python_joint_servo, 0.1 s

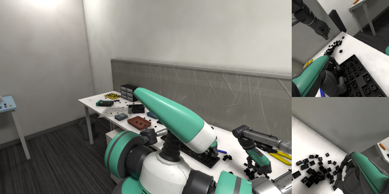R joints 141 42 -127 101 93 -105 151, 535 -289 81, 0 1 -100, -22 -98 -1, 4, tips 18 33 107, 19 58 107, 6 45 64, -10 42 58, -22 41 52. L joints 87 16 -62 66 101 -77 -62, 592 -49 22, -2 -14 -99, 21 97 -15, 10, tips 18 -29 106, 18 -65 108, 6 -43 74, -10 -40 66, -22 -39 60. Torso joints 106. Base. Camera -283 -195 702, 76 56 -33, 59 -81 -1
right.servo_j([2.459, 0.739, -2.210, 1.756, 1.625, -1.839, 2.628])
right.gripper.move(0.004)
right.move_thumb(0.018, 0.033, 0.107)
right.move_index(0.019, 0.058, 0.107)
right.move_middle(0.006, 0.045, 0.064)
right.move_ring(-0.010, 0.042, 0.058)
right.move_little(-0.022, 0.041, 0.052)
left.servo_j([1.518, 0.275, -1.079, 1.145, 1.759, -1.336, -1.080])
left.gripper.move(0.010)
left.move_thumb(0.018, -0.029, 0.106)
left.move_index(0.018, -0.065, 0.108)
left.move_middle(0.006, -0.043, 0.074)
left.move_ring(-0.010, -0.040, 0.066)
left.move_little(-0.022, -0.039, 0.060)
torso.move(0.106)
base.move(0.000, 0.000, 0.000)

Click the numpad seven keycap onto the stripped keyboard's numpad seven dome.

right.gripper.move(0.000)
right.move_thumb(0.018, 0.036, 0.105)
right.move_index(0.019, 0.055, 0.106)
right.move_middle(0.006, 0.045, 0.065)
right.move_little(-0.021, 0.041, 0.053)
left.servo_j([1.529, 0.262, -1.077, 1.111, 1.763, -1.345, -1.096])
left.move_thumb(0.018, -0.029, 0.107)
left.move_middle(0.006, -0.044, 0.073)
left.move_ring(-0.010, -0.040, 0.065)
left.move_little(-0.021, -0.039, 0.059)
